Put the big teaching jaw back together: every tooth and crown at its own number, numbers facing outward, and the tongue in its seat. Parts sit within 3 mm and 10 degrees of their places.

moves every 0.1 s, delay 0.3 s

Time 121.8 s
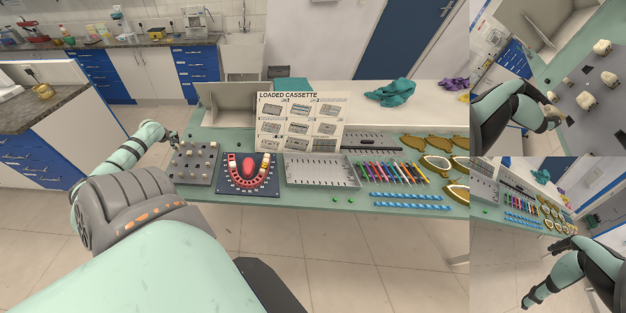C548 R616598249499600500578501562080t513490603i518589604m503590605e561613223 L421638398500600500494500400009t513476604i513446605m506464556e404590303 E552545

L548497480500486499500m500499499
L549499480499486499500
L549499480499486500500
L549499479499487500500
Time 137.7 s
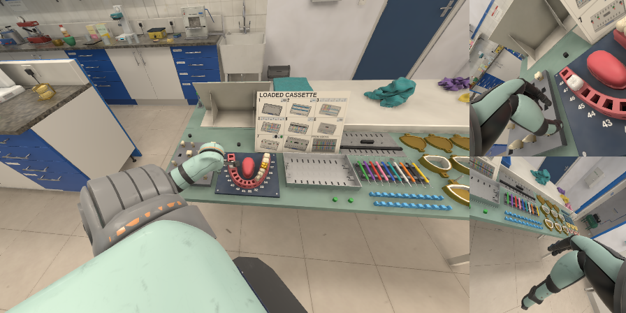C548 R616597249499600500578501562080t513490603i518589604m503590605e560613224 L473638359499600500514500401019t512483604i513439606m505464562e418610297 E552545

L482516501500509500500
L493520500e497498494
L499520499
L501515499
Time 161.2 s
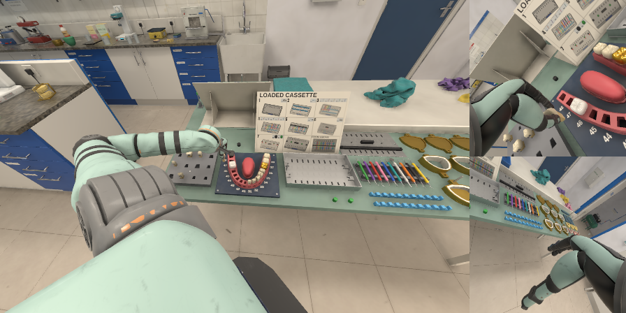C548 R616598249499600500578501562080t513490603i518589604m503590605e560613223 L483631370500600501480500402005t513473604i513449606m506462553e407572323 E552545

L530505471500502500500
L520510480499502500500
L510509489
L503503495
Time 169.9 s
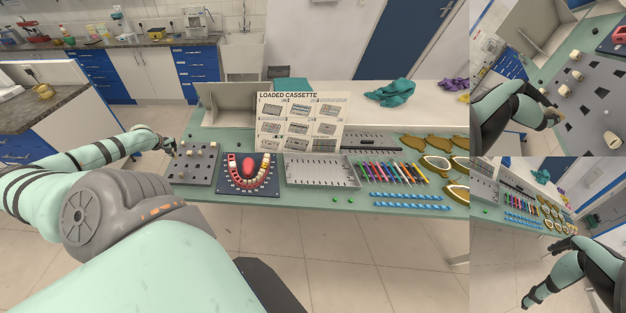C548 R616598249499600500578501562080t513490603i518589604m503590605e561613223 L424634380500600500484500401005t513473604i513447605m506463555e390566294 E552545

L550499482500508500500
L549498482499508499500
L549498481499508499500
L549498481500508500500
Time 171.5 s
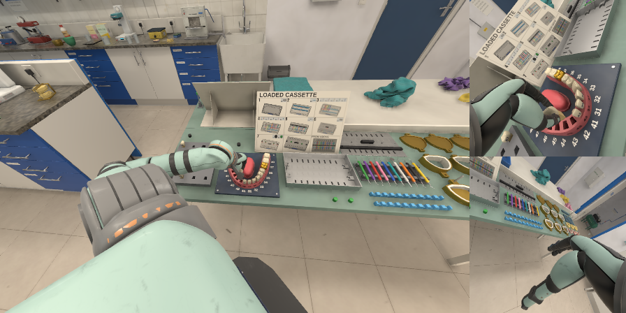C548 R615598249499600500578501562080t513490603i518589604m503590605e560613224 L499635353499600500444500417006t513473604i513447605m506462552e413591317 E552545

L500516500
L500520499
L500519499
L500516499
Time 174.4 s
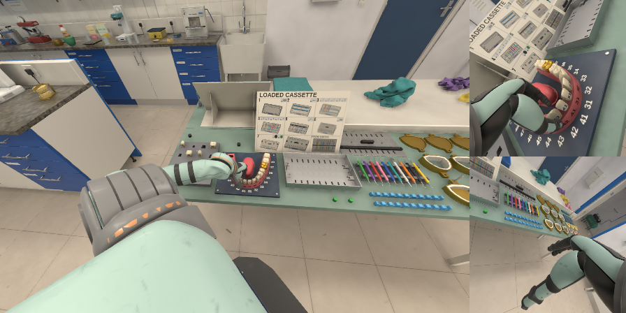C548 R616597249499600500578501562080t513490603i518589604m503590605e560613224 L499648353501600500444500417017t512481605i513440605m505463561e414597312 E552545

L461488505500491500500
L453494506500491500500
L450498507500490501500
L450499507501490501500
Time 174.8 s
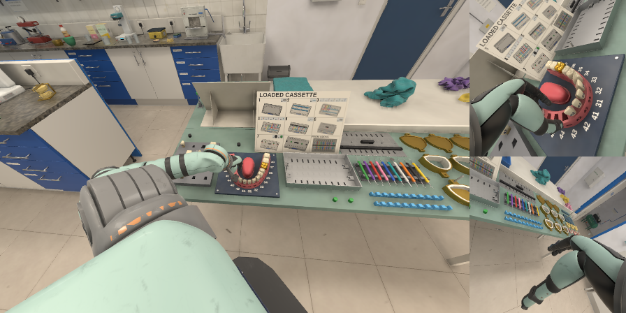C548 R615598249499600500578501562080t513490603i518589604m503590605e560613224 L492638354501600500448500415019t512483605i513438605m505464562e408591312 E552545

L451499507501490501500
L450499507500490501500
L450499507500490501500
L450499506501490500500
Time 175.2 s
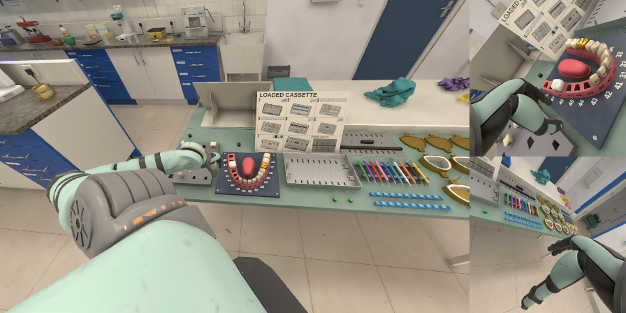C548 R616597249499600500578501562080t513490603i518589604m503590605e560613224 L471637357501600500461500408020t512483605i513438605m505464562e397581300 E552545

L450500506501490500500
L452502507500490501500e495496480
L461509506500491501500e500510481
L472516503500493501500e503516485
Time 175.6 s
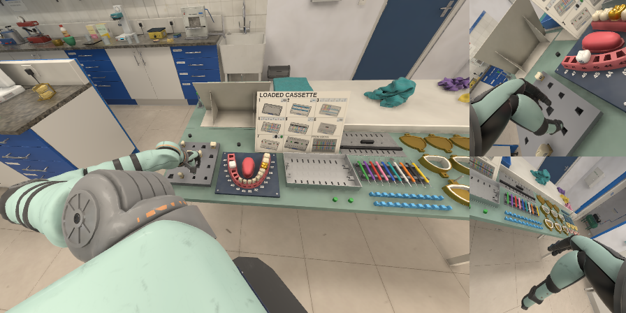C548 R616597249499600500578501562080t513490603i518589604m503590605e560613224 L449637361501600500475500403020t512483605i513438605m505464562e391574289 E552545

L486519501500496501500e505516494
L497520500
L500517499
L501513499
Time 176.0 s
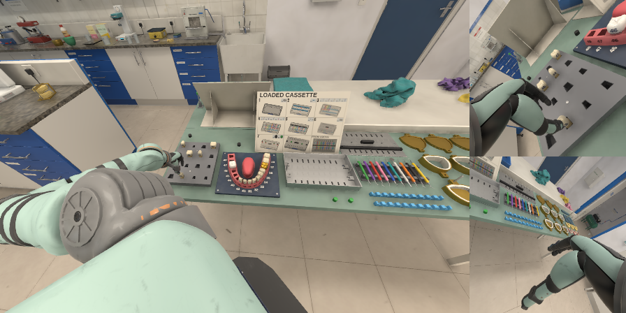C548 R616597249499600500578501562080t513490603i518589604m503590605e561613224 L431642364500600499488500401020t512483605i513438605m505464562e390576281 E552545

L501508499
L500504499
hold
hold
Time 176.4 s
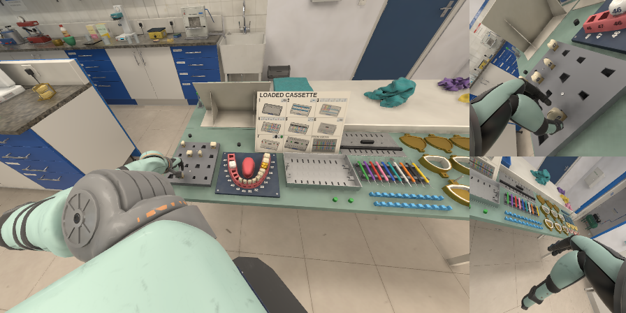C548 R616597249499600500578501562080t513490603i518589604m503590605e561613224 L430650364500600499490499401020t512483605i513438605m505464562e392581281 E552545

hold
Lt501493500i500505500
hold
Lt500493500i500505500
Lt500495500i500505500
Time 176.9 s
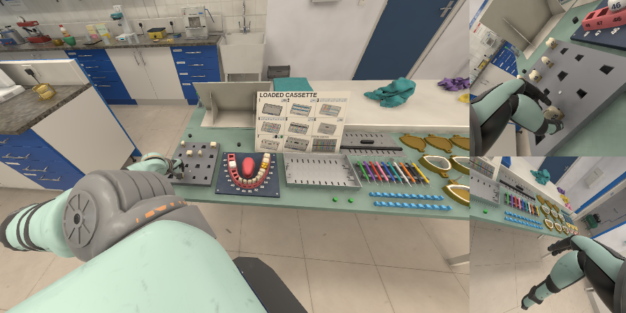C548 R616597249499600500578501562080t513490603i518589604m503590605e561613224 L430652364500600500490500401020t512483605i513438605m505464562e393582281 E552545

Lt500495500i500505500
Lt500499500i500502500
Lt500494498i500505498
Lt501489496i502510497m500500498
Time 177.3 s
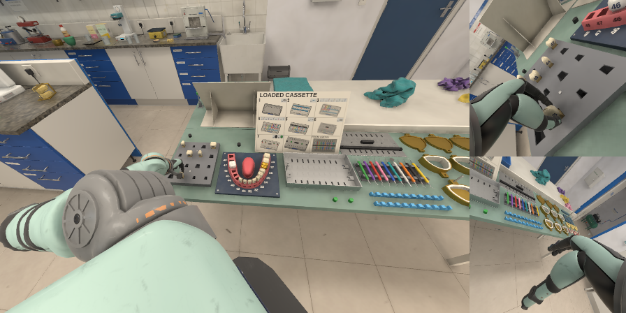C548 R616597249499600500578501562080t513490603i518589604m503590605e561613224 L430652364500600500490500401010t513476605i513443606m505464562e393582281 E552545

Lt501485495i502514496m500500497
Lt501487496i502513496
L500496499i502514496m500500497
L500492499501499500500m500500497
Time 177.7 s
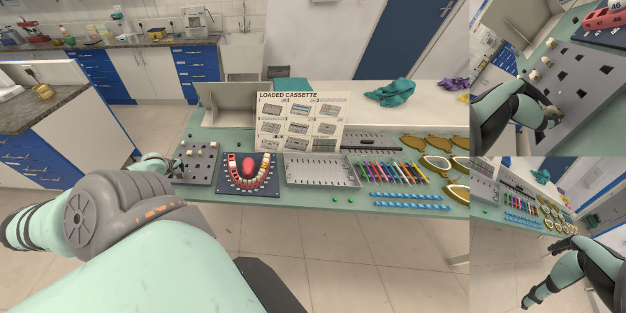C548 R616597249499600500578501562080t513490603i518589604m503590605e561613224 L430652364500600500490500401008t513474605i513444605m505464562e393582281 E552545

L501485499t501487496i501513496
L501478499m500500497
L502471499500503500500
L506465499500509500500e492476504
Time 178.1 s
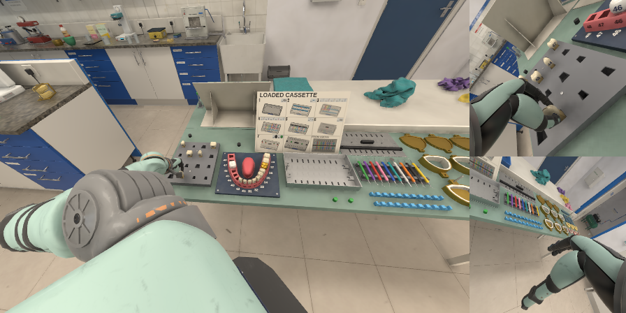C548 R616597249499600500578501562080t513490603i518589604m503590605e561613224 L430650364500600500490500400007t513474604i514445605m505463558e392582280 E552545

L518467497500513500500m500500498e497490502
L535473495500515499500e504510503
L547482494500517499500e508518511
L552492494500518500500m500499499e508513521
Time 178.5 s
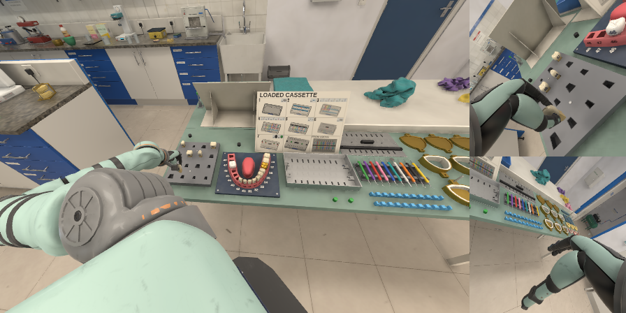C548 R616597249499600500578501562080t513490603i518589604m503590605e561613224 L433636364500600500482500402007t513474604i513445605m505463555e389574281 E552545

L554497493500518500500
L554498493500517500500
L554499493500517500500
L554499493500518499500
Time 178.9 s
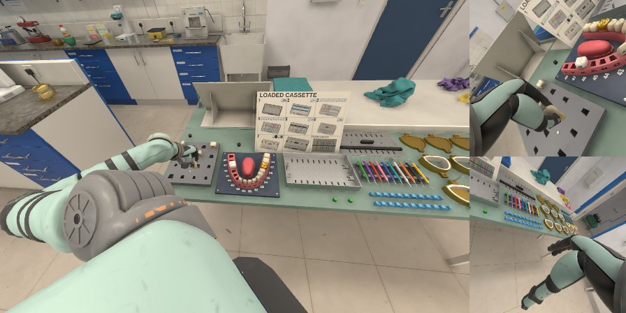C548 R616598249499600500578501562080t513490603i518589604m503590605e561613224 L451631362500600500460500408007t513474604i513445605m505463554e392579286 E552545

L554499493499518499500
L554500493499517499500
L545504494500515499500
L530509495500512499500
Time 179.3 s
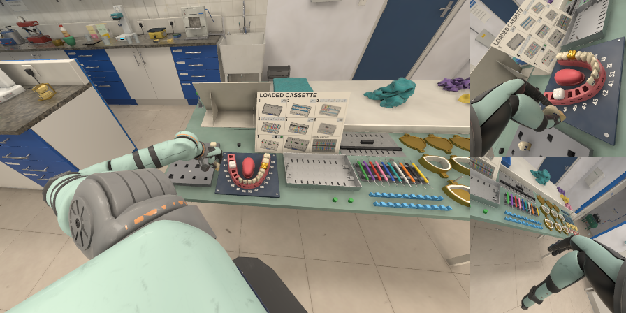C548 R616598249499600500578501562080t513490603i518589604m503590605e561614223 L475631359500600501437500423008t513474604i513445605m505462553e398582301 E552545

L516509497500507499500
L505504498
hold
hold
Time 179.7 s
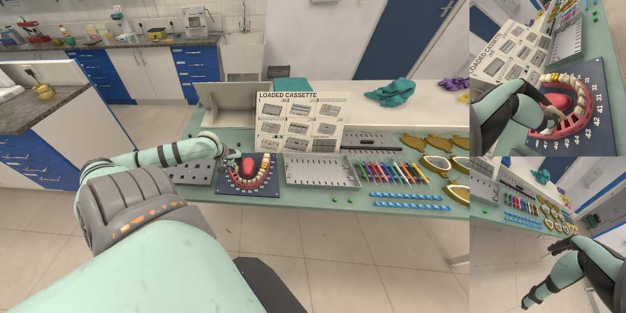C548 R616598249499600500578501562080t513490603i518589604m503590605e560614223 L494635356500600500420500440008t513474604i513445605m505462553e407585314 E552545

hold
L500507499500501500500e502507497
L500516499500502500500e504511496
L500519499e504512495
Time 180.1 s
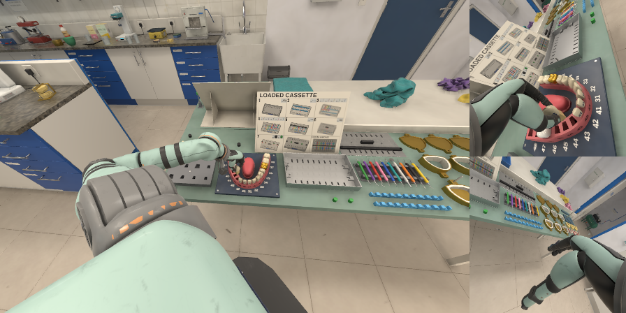C548 R616598249499600500578501562080t513490603i518589604m503590605e560614223 L495635357501600500420501440008t513474604i513445605m505462553e408586315 E552545

L500518498e505512495
L500515498e504510495
L500513498500500500500e504508496
L499510499e503506497
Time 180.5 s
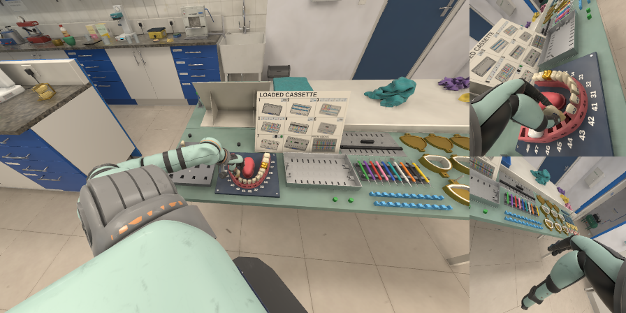C548 R616597249499600500578501562080t513490603i518589604m503590605e560613224 L495642356501600500419500442008t513474604i513445605m505462553e409590313 E552545

L499507499
L500505499
L500502499
L500500499
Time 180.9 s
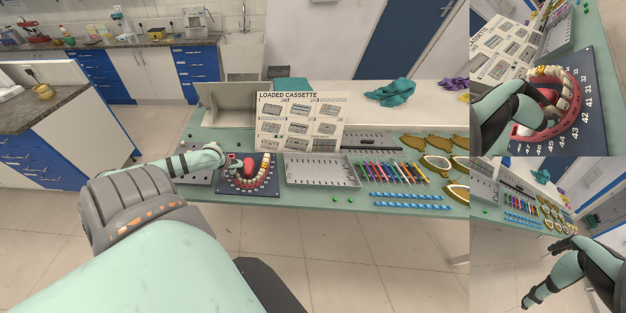C548 R616597249499600500578501562080t513490603i518589604m503590605e560613224 L495648356500600500419500442008t513474604i513445605m505462553e410593312 E552545

hold
hold
Lt500490497i502510497
Lt500497499i501503499
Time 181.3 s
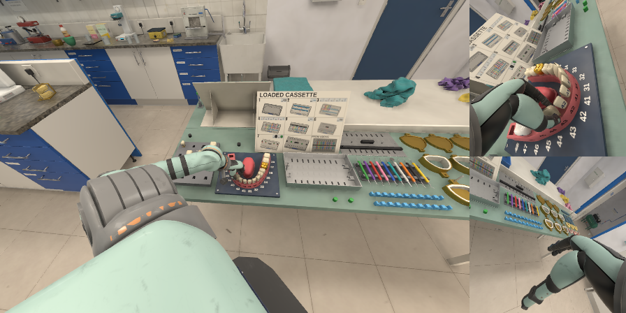C548 R616597249499600500578501562080t513490603i518589604m503590605e560613224 L495650356500600500419500442008t513474604i513445605m505462553e411594311 E552545

Lt500501500i500499500
L500499499t500501500
Lt500501500i499498500
Lt500502500i500497500
Lt500506500i500494500m500500501
Lt500507500i500496500m500501505
Lt500505500m500500505
Lt500502500m500500505
L500497499m500500505
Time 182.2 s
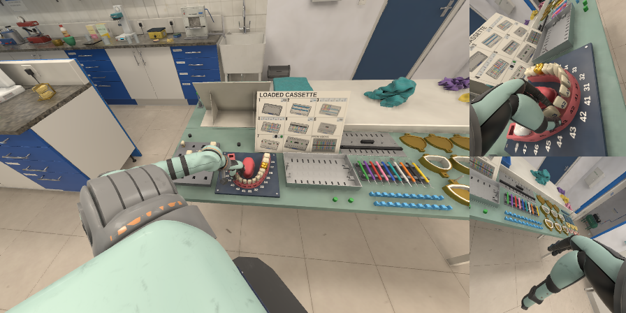C548 R616597249499600500578501562080t513490603i518589604m503590605e560613224 L495650356500600500419500442013t512477605i512442605m505462553e411594311 E552545

L500492498m500500502
L500485498m500500502
L499479499m500500502
L498475500500499500500t500501500i500499500
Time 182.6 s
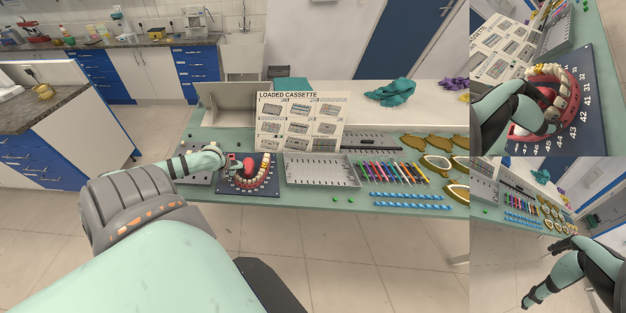C548 R616597249499600500578501562080t513490603i518589604m503590605e560613224 L495650356500600500419500442020t512483605i512439605m505463559e411594311 E552545

L491478507500494500500
L481483515500489501500
L473490521500486501500
L468495526500484500500
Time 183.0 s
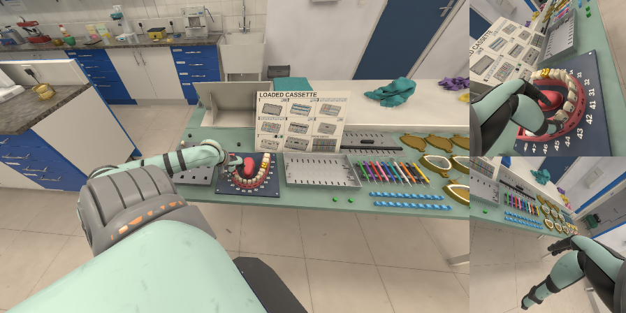C548 R616597249499600500578501562080t513490603i518589604m503590605e560613224 L494642356500600500419500441020t512483605i512438605m505463562e409590313 E552545

L466497528501483500500e494500490
L465498528501483500500e496502491
L465499527500483501500
L465499528500483501500
